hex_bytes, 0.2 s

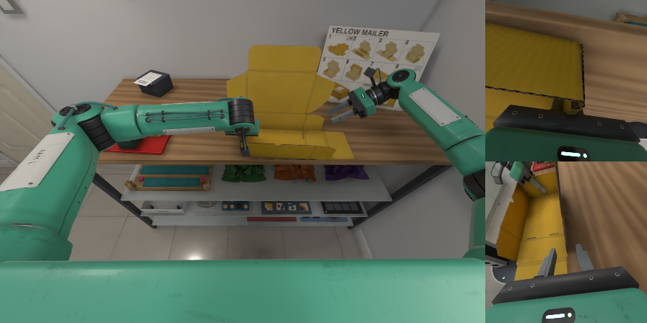R 347 420 552, -79 61 2, 5 2 100, 40. L 0 466 496, 2 84 54, -100 0 5, 9. Base. Head 0 52. Camera 1356, 0 79 62, 100 0 0

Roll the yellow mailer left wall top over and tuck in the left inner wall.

800800800800800800A2F800800800800800800EF1800800800800800
